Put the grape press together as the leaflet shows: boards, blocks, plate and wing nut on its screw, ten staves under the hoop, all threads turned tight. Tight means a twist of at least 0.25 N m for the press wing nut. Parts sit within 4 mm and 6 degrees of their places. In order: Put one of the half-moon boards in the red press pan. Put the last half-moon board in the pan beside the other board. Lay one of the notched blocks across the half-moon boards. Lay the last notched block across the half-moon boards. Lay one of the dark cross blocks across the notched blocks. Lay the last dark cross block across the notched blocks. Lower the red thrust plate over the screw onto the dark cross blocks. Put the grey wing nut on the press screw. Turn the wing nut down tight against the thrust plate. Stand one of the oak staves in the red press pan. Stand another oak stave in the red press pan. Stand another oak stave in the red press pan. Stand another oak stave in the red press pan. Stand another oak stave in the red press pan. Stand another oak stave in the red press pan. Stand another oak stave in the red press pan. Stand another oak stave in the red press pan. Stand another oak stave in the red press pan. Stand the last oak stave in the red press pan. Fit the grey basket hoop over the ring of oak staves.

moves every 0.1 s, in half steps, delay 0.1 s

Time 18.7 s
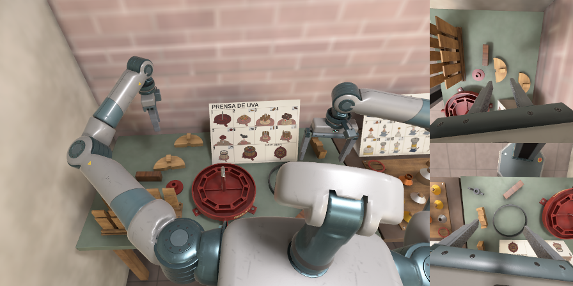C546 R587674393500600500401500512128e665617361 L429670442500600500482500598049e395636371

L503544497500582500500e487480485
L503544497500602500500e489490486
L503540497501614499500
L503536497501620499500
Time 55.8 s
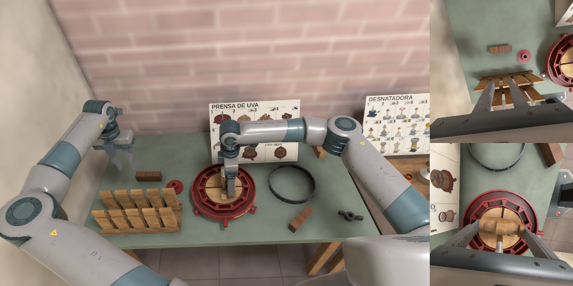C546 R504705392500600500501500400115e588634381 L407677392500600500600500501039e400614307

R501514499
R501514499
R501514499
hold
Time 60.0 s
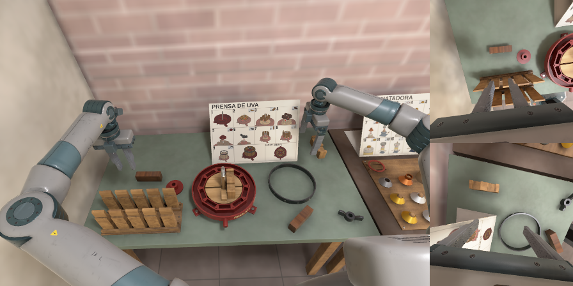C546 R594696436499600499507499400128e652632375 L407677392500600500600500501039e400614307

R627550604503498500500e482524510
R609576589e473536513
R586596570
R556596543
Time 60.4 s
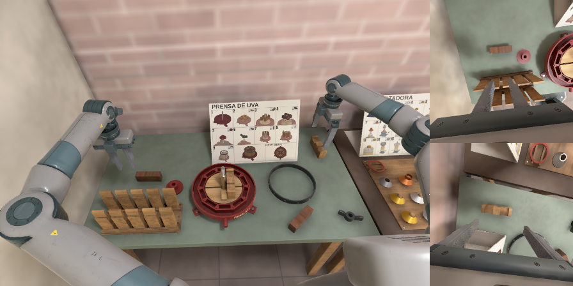C546 R613704452499600498508499400128e651635376 L407677392500600500600500501039e400614307

R529578522
R510548510
hold
hold
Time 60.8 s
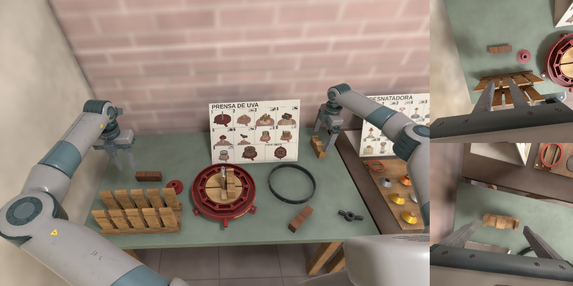C546 R619716457499600499508500400128e648642377 L407677392500600500600500501039e400614307

hold
hold
hold
R500514497
R500526497
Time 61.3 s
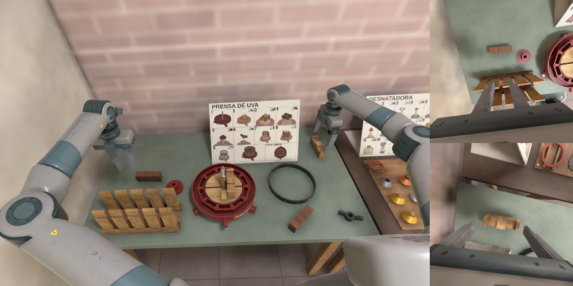C546 R618716457499600500508500400128e648642377 L407677392500600500600500501039e400614307

R499542499
R499550499
R499548499501500499500
R500542497
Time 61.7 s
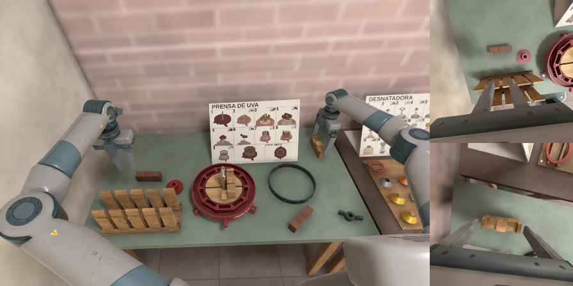C546 R618723457499600500508500400128e647645377 L407677392500600500600500501039e400614307

R500528497
hold
R501506499500500500500
R501502499
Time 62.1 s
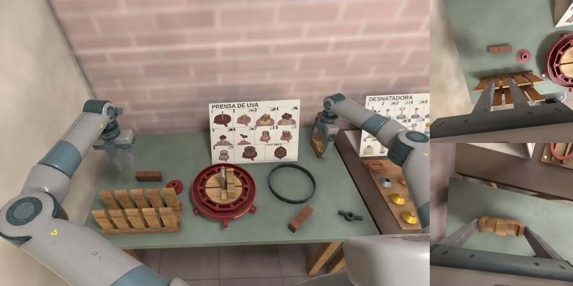C546 R618727457500600500508500400128e646648377 L407677392500600500600500501039e400614307

hold
hold
R500500497500500500460
R500500497500500500460
R500500497500500500460
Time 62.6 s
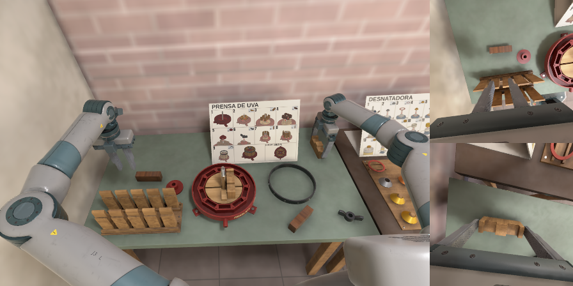C546 R618727457500600500508500400117e646648377 L407677392500600500600500501039e400614307

R500500497500500500490
R501490499500500500490
R500474500500500500490
R497442497
R493406496e508448500
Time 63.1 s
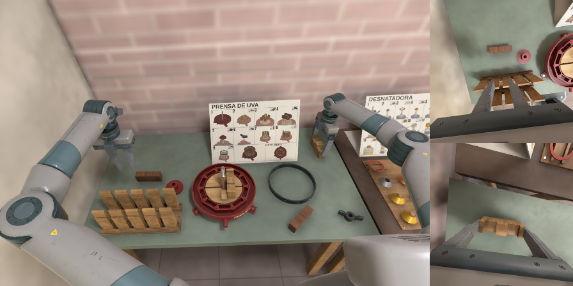C546 R618725457500600500508500400116e646647377 L407677392500600500600500501039e400614307

R483372489e509430503
R469348481e507416498
R446338470
R423342459
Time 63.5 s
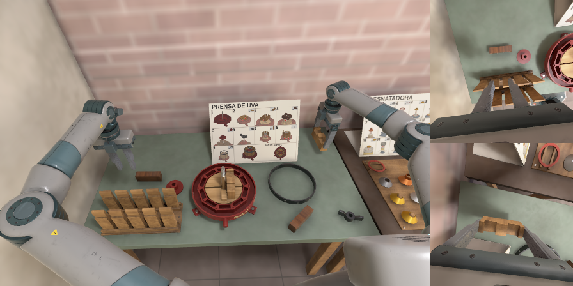C546 R615705455500600500508500400116e649635377 L407677392500600500600500501039e400615307

R399358446499502501500
R378380437
R360402428499504501500e458446509
R350420421e445452513
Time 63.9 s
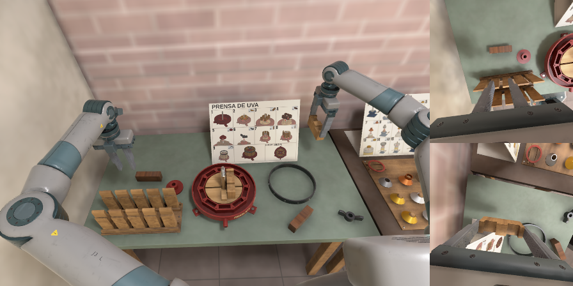C546 R599683447500600501507501400116e645624377 L407677392500600500600500501039e400615307

R345432419e438454512
R342436419499502499500
R341438417
R342436419499502501500
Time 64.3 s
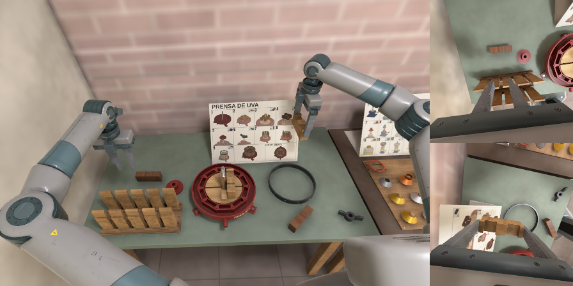C546 R577672436500600500506500400116e638619379 L407677392500600500600500501039e400614307

R342438419499502501500e397460508
R343436417e391456503
R343438417499502501500e383452497
R343438417
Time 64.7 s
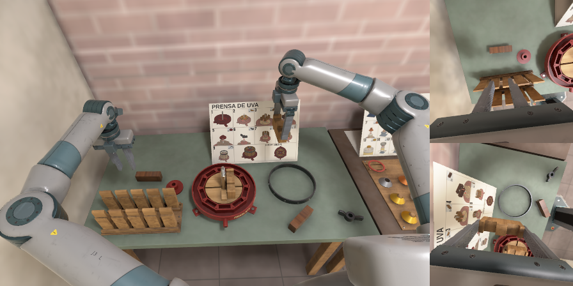C546 R552662424500600500505500400116e622612380 L407677392500600500600500501039e400614307

R342438419500504500500
R343436420
R342442419e358460468
R341454417501502501500e357464461
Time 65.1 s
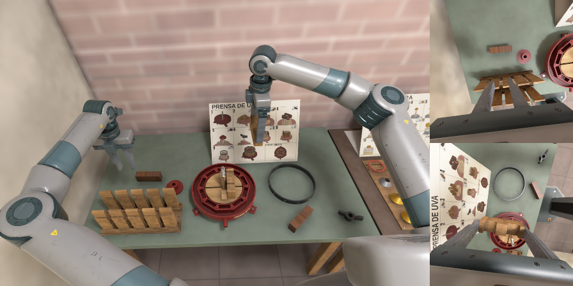C546 R526652411501600499503499400116e601605378 L407677392500600500600500501039e400614307

R348486419e365482461
R358534423500502503500e379512469
R385588438e409544484
R417636456e441572504
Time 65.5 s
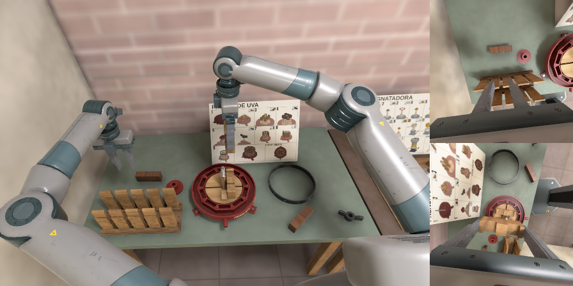C546 R498650396501600499502499400116e575603371 L406677391500600500600500501039e400614307

R450664474e473588516
R476680485
R491678492
R500666494
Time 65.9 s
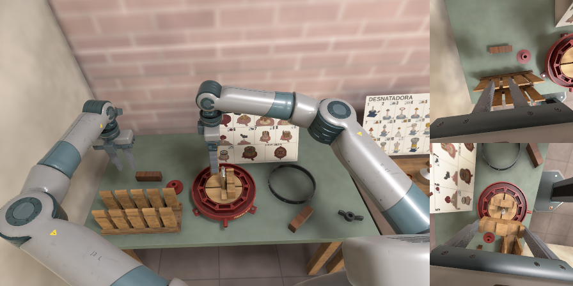C546 R490672392500600499502499400116e572613373 L407677392500600500600500501039e400614307

R501640496
R503606497e503562508
R503568497e501538504
Re499514501
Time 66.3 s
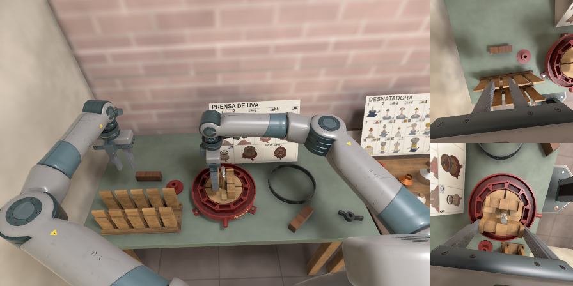C546 R489696392500600499502499400116e573628376 L407677392500600500600500501039e400614307

hold
hold
hold
hold
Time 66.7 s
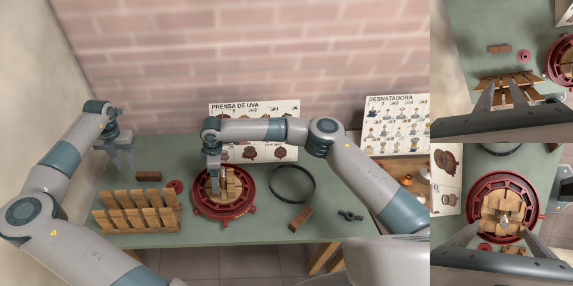C546 R489700392500600499502499400116e573630376 L407677392500600500600500501039e400614307

R501500499
hold
R504504499
R508508497
R510512498
R507514498500502500500
R504514499
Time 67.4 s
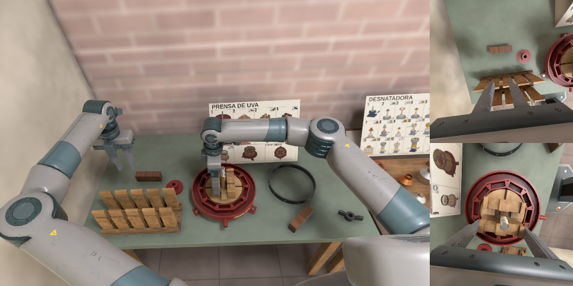C546 R490701392500600499502499400116e574631376 L407677392500600500600500501039e400614307

R501514499
R501514499
R501516499
R503516497
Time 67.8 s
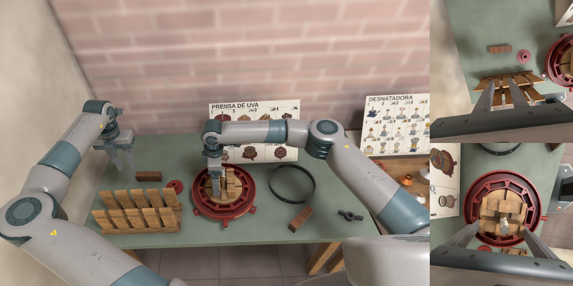C546 R490704392500600499501499400116e573632376 L406677392500600500600500501039e400614307

R503516497
R503514497
R503514500
R501514499
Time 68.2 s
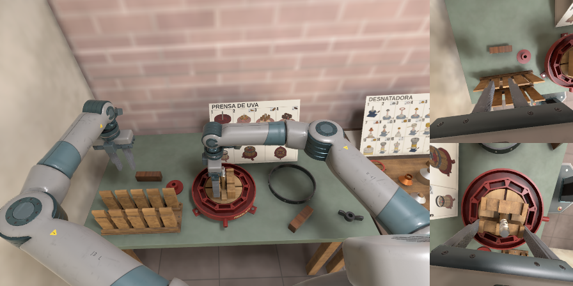C546 R490706392500600499501499400116e574634376 L407677392500600500600500501039e400614307

R501512499
hold
R501500499
hold
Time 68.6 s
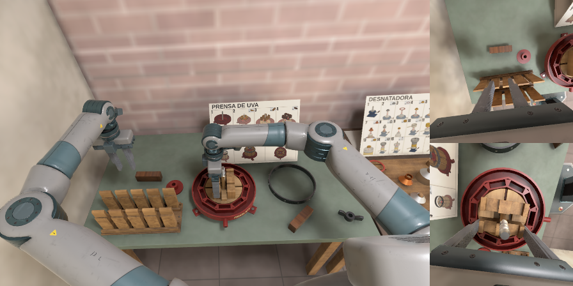C546 R490707392500600500501500400116e573634376 L407677391500600500600500501039e400614307

hold
R503500497
hold
hold
R503500497500500500513
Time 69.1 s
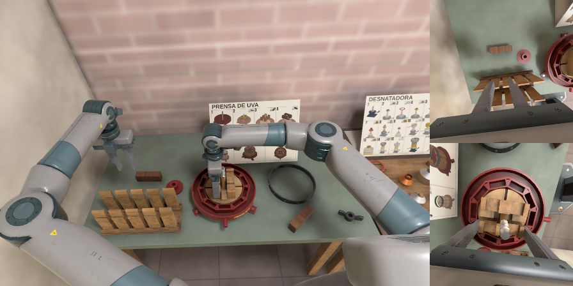C546 R490707392500600500501500400116e574634376 L407677392500600500600500501039e400614307

hold
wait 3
R501498499
R501490499
R501476499
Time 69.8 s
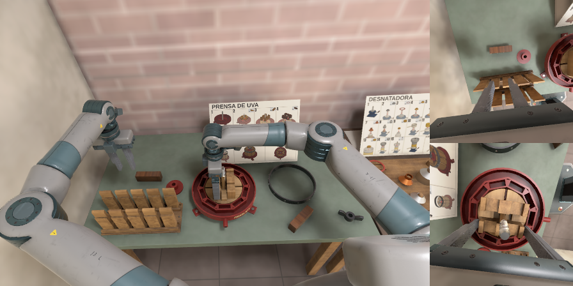C546 R490707392500600500501500400128e573634376 L407677392500600500600500501039e400614307

R504458499
R508436497
R531426488500504500500
R568426474500510500500e571452519
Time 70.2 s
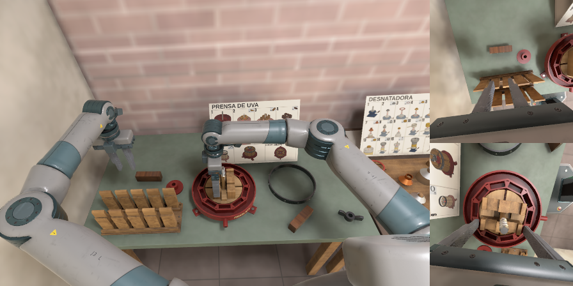C546 R490702392500600500501500400128e574631376 L406677392500600500600500501039e400614307

R607446459500520500500e611456527
R638472447500532500500e639468529
R655500441500544500500e652484525
R660518439497550500500
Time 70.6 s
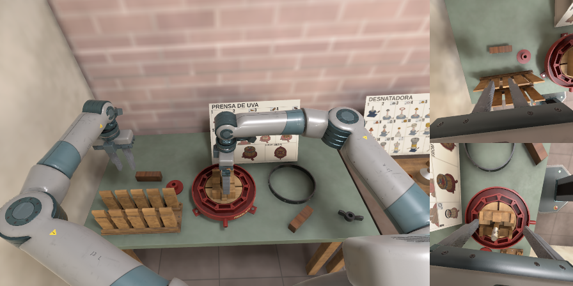C546 R504692387500600501492501400128e589624380 L407677392501600500600499501039e400614307

R662530437497554500500
R663534436496554499500
R663538436497554497500
R662538434497554497500e650512484
